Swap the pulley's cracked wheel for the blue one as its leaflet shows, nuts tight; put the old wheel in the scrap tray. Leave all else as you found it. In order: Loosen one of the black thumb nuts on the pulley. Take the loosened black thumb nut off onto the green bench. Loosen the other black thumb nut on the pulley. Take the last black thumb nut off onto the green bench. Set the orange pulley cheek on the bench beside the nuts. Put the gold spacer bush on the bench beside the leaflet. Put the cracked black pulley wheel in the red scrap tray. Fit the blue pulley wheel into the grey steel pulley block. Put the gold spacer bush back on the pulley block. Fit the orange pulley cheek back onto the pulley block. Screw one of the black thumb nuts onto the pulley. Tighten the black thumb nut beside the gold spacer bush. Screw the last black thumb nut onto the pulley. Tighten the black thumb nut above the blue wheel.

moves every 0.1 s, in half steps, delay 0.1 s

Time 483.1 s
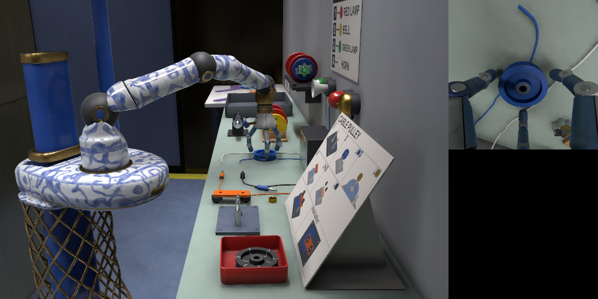C516 R536617647500600500496500600097t500444646i549528647m450528647e480531592

Ri496498500m504498500
Ri496498500m504498500
Rt500501500i496498500m504498500
Rt500505500i499500500m504498500
Rm501500500
Rt500502500i496498500m504498500
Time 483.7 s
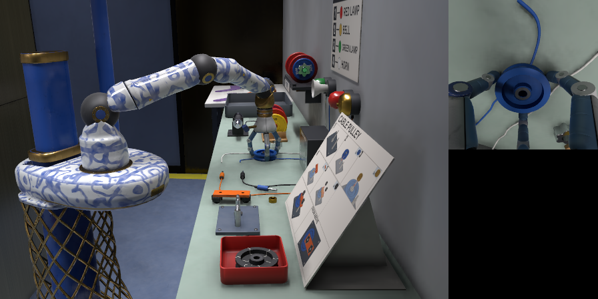C516 R536619647501600500496500600086t500449646i545526647m456526647e481532592

Rt500508499i487492498m512493498
Rt500515498i478487496m521487496
Rt500518498i476486495m523486495
R500496498i477487495
R500484498m522488495
R500466500
R500442500
R500424500
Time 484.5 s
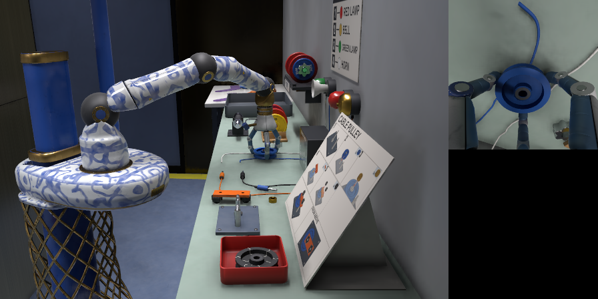C516 R536616647501600500496500600083t500450647i542525646m458524646e480531592

R500416500e491474495
R500416496
R495426472498506500500
R489438447498512500500
R479462414500520502500
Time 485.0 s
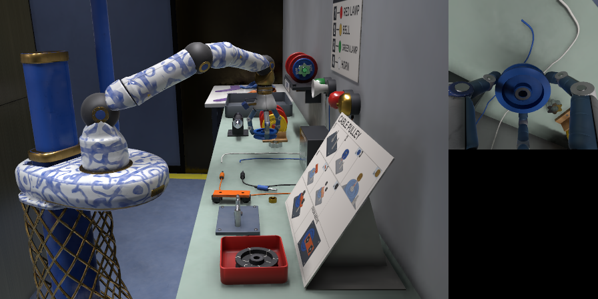C516 R536596645501600500498500600083t500450647i542525646m458524646e477522589

R475482388500526502500
R472494374500530502500
R471498370500532502500
R471500370500532502500
R471500368498532502500
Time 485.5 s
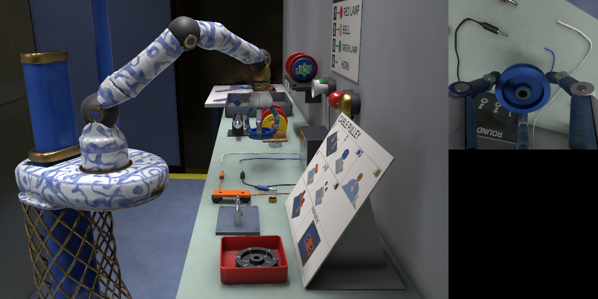C516 R529591617501600500521500598083t500450647i542525646m458524646e469503568

R471498368498532502500
R471498370498532502500
R471500372500530502500
R471500372500530502500i478486495m523489495e455474448
R473500370498532500500
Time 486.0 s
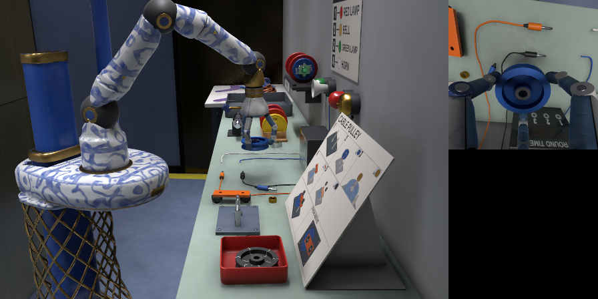C516 R521591584501600500547500588083t500450647i542525646m458524646e455491552

R471500370498532500500
R472498374498530502500
R474498374500530502500
R473500372500530502500
R473500372498530500500
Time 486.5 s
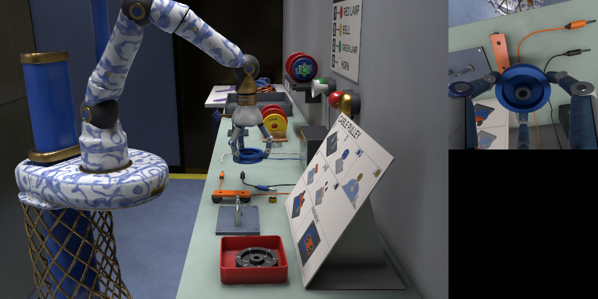C516 R514591550501600500570500571083t500450647i543525646m458525646e444486542

R471500372498532500500
R474504378498530500500
R478522396498524500500
R482540423498518500500
R490542459500512500500
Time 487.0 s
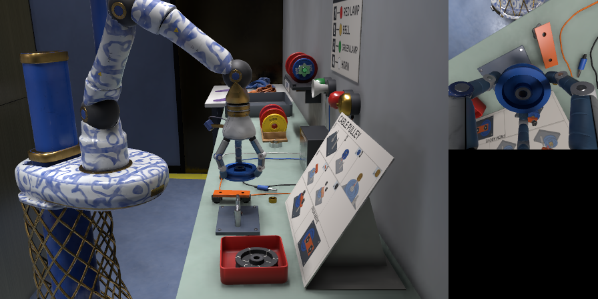C516 R506593518500600500586500551083t500450647i543525646m458525646e439487533

R496536484t500517497m522488495
R500520498
hold
hold
hold
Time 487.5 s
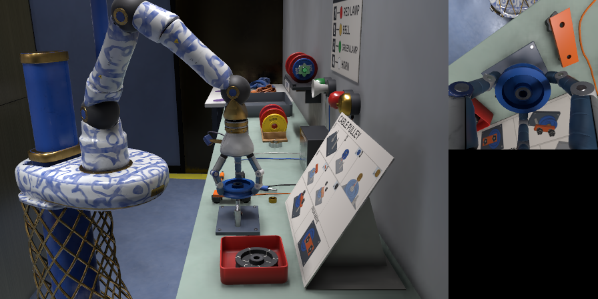C516 R505600512500600500589500546083t500450646i543525646m458525646e441490529

hold
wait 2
R500508500
R500516502498500500500
R500522502
R498524500
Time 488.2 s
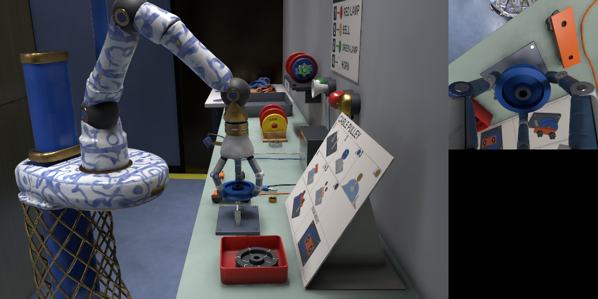C516 R505603513500600499589500546083t500450646i543525646m458525646e442490529

R498526500
R500528500
R500534500
R500538500
R500534500
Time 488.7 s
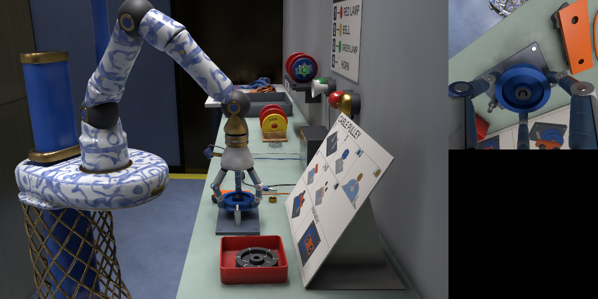C516 R505611513500600499589500546083t500450646i543525646m458525646e446493527

R500524502i477488496m521487496
R500510500
R498504500
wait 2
Rt500509499i489493499m512494499
R500502500500498500500t500499500i500499500m501500500
Ri501500500m499500500
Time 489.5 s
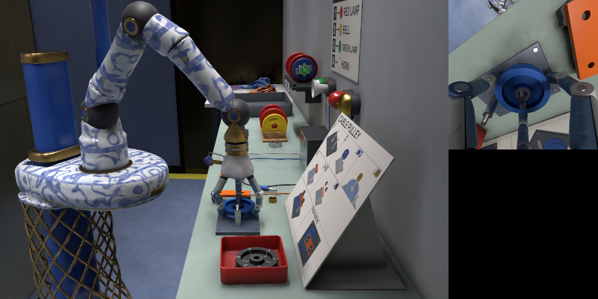C516 R505615513500600499589500546083t500450646i542525646m457524646e448496526

R500502500500500500500t500499500i501501500m499501500
Rt500499500i501501500m498501500
Rt500498500i502501500m498501500
Rt500494500i505503500m495503500
R498496500t500495500i505502500
R498484500t500497500
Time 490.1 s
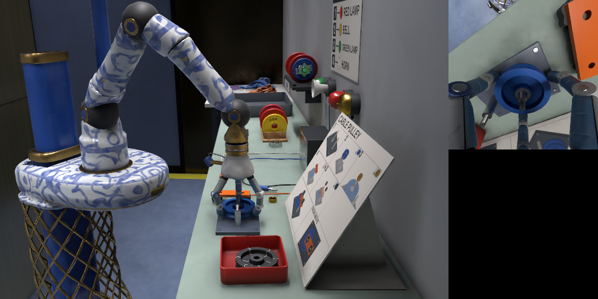C516 R505616513500600499588500547091t500446646i546527646m454526646e448496526

R500468500
R504444502500502500500
R509428505t500505500i497498500m503499500
R514442515500506502500t500510500i492496500m508496500
R520468522500508502500t500513500i489494500m511494500
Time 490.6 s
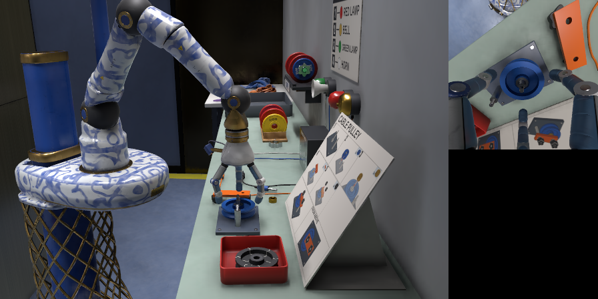C516 R506605513501600499589500546097t500443646i549528646m451528646e444491529

R524484524500510500500t500510500i489494500m511494500
R526486524502510500500t500511500i490494500m510494500
R527488528502510500500t500511500i490494500m510494500
R529492531500512500500t500511500i490494500m510494500
R532496535500512500500t500512500i490494500m510494500
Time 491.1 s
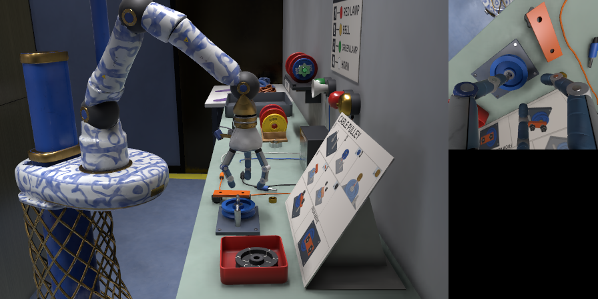C516 R512599519500600499593500538063t500461646i535520647m465520647e446491533

R534498535500512500500t500511500i490494500m510494500
R536500535500514500500t500504499i495497498m505497498e523512506
R538500534500514498500t500501500i499499500m501499500
R533504533500514498500t500500501i499500500m501500500
R529508531500512500500t500507499i492496498m508496498
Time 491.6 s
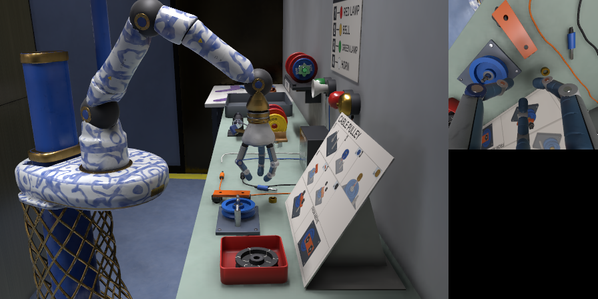C516 R521598529500600499596500526038t500473646i523513646m477513646e452493535

R529510531500512500500t500501500i499500500m501500500
R529512529500510500500t500503499i498499499m502499499
R524514524500508498500t500507497i493495497m508495497
R518518518500508498500t500502500i498499500m502499500
R511524513t500506498i492495497m508495497
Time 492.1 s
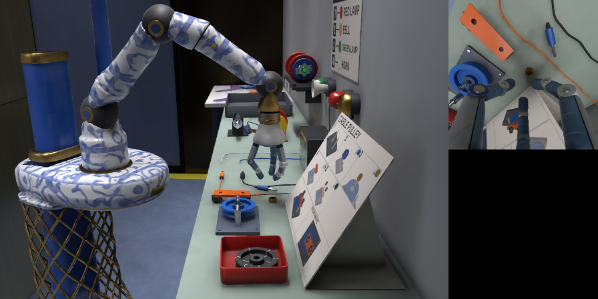C516 R529601536500600499599500517029t500477645i520512645m480512645e459497539

R509528509502502500500t500495502i505503503m495503503
R507530505500502500500
R504532504500502500500
R502532504
R500532502
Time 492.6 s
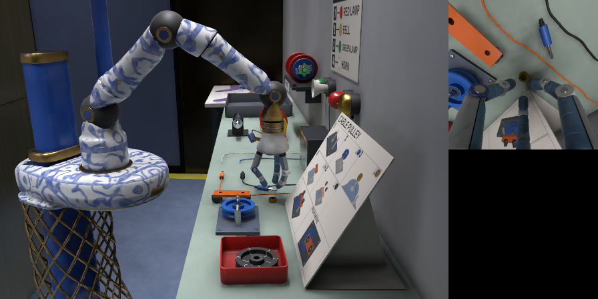C516 R531609538500600499599500514031t500476646i520512646m480512647e463502539

R498520500
hold
hold
hold
hold
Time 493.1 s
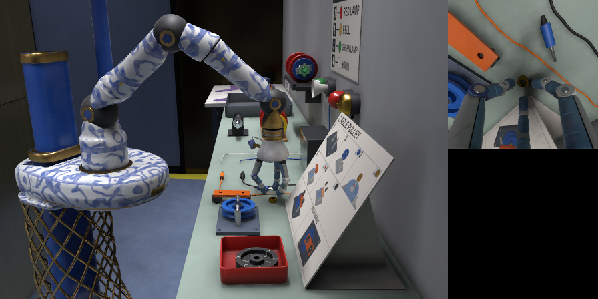C516 R531613539500600499599500514033t500476646i521512647m479512647e465504539

R500512500
R498524500t500502500i497498500m503498500
R498532498t500504500i496497500m505497500
R498528498t500504500i495497500
R498518500t500504501i495497500m505497500
Rt500504501i495497500m505497500
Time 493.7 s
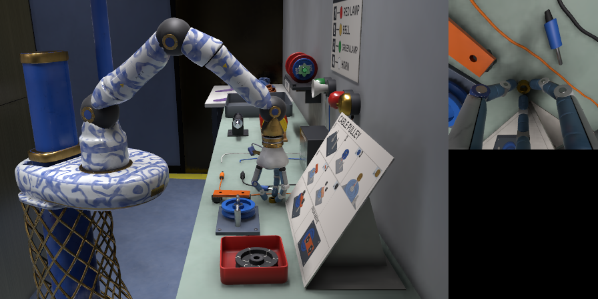C516 R531619538500600499599500514025t500479646i518510647m483510647e467506538

R500500500t500505500i495497500m505497500
Ri499500499m501499499
Rt500504498i494497497m505497497
Rt500507496i490495494m510494494
Rt500509495i487493493m513492493
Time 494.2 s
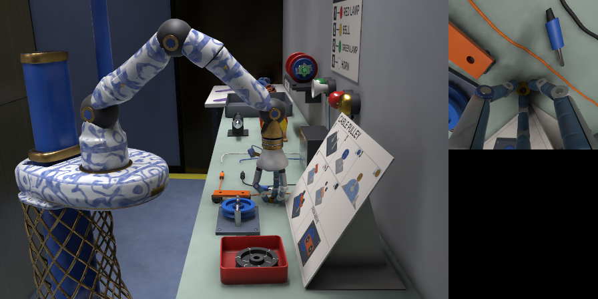C516 R531620539500600499599500514020t500482647i516509647m485509647e467506538

Ri488493494
R500498500
R500486500m512493494
R500472500
R500450500
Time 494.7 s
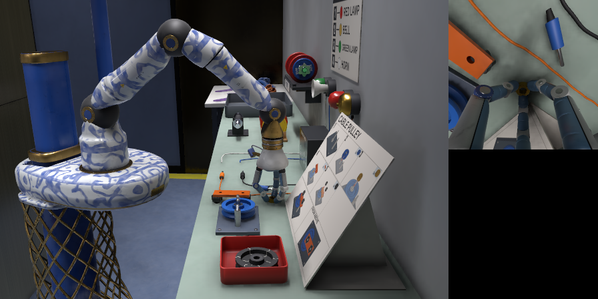C516 R531619539500600499599500514018t500483646i515508646m485508647e467506538

R500434498
R495426494
R486430485500496500500
R464446463500486500500
R442466441500476500500
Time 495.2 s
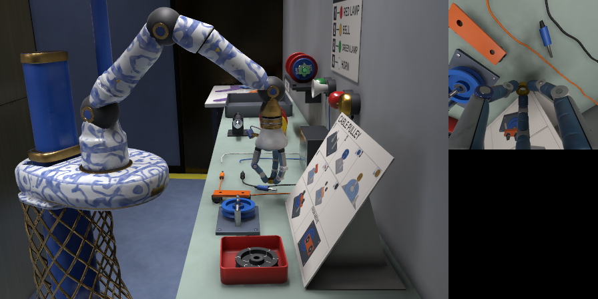C516 R530603537501600499599500515018t500483646i515508646m485508647e460498539

R428484425500472500500
R422494419500470502500
R424502421500470502500
R433506432500474502500
R455512454500482502500
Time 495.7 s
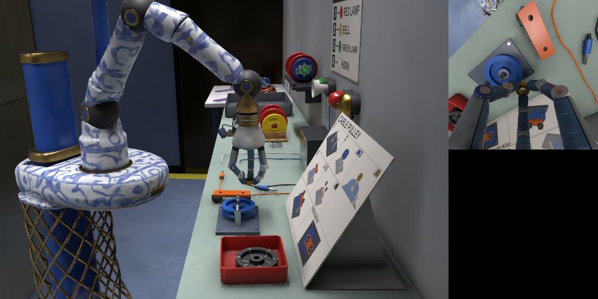C516 R512598519501600499592500538018t500483646i515508646m485508647e445490532

R476516476500492502500
R491512491
hold
hold
Rt500508497i488495495m513493494
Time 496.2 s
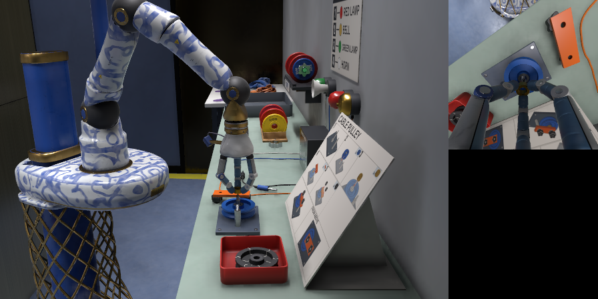C516 R505601512500600499589500546018t500483646i515508646m485508647e442490529

hold
hold
hold
R500508502
R500516502
R500520502500498500500
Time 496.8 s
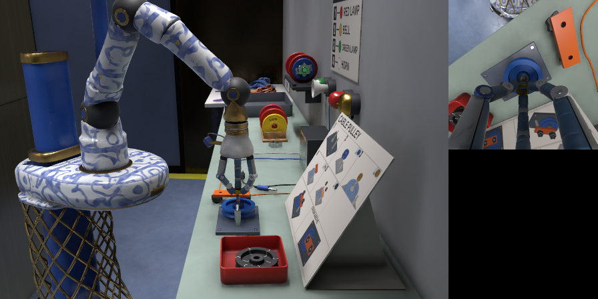C516 R505602513500600499589500546018t500483647i514508647m486508647e442490529

R498522500
R498522500
R500522500
R500520500
R500518500
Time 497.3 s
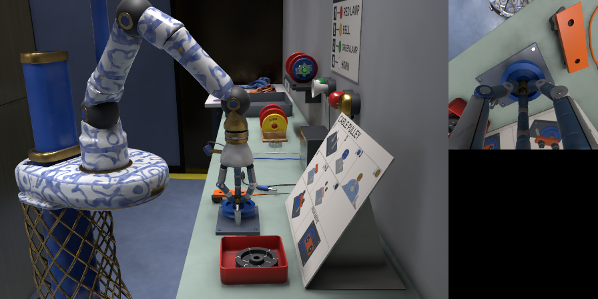C516 R505608513500600499589500547018t500483647i514508647m486508647e445493528

R500510500
hold
hold
Rt500504498i494497497m507497497
Rt500501500i499500500m501500500
Rt500499500i501501500m499500500
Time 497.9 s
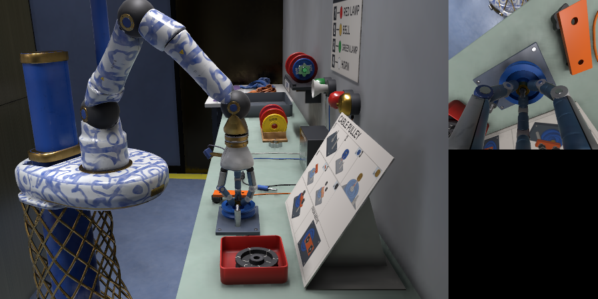C516 R505610513500600499589500547018t500482647i515508647m486508647e446493527

Rt500498500i501501500m498501500
Rt500498500i502501500m498501500
R500500500t500501500i499500500m500500501
R500490500t500496500i504503500m494504501
R500476500500498500500t500490500i509505500m488507500
R500458502500496500500t500485499i514508499m485509499
R499448508500492500500t500485499i514508499m486508499
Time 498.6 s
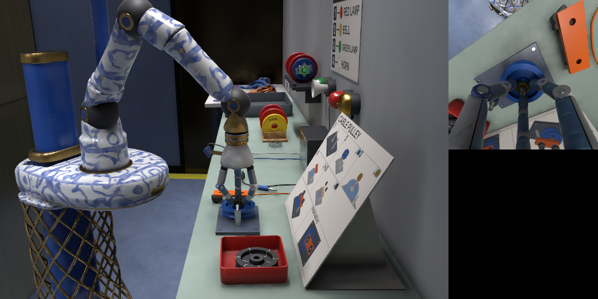C516 R505608513500600499588500547030t500476647i519511647m480511647e445493528

R497456530500474500500t500490500m491505500
R493470553500452500500
R490484579500428500500
R487494598500412500500e487488515
R487506598500412502500
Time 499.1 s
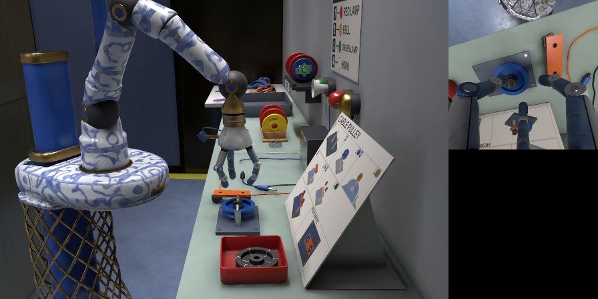C516 R504598523501600499568500573060t500462647i533519646m467519647e439487533

R490514587500420502500
R492532563502444500500
R496546537502466500500
R498544516502486500500
R499534506
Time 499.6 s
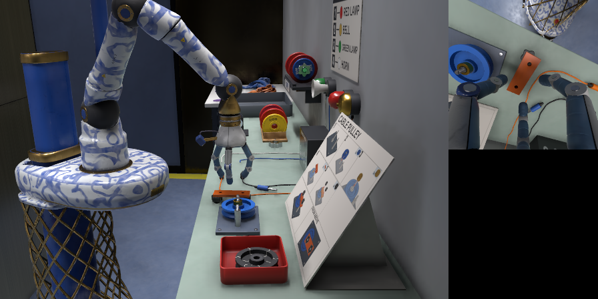C516 R502604543500600499514501599061t500461647i533519646m467519647e442488534

R498516500
hold
R500500500
R500500500
hold
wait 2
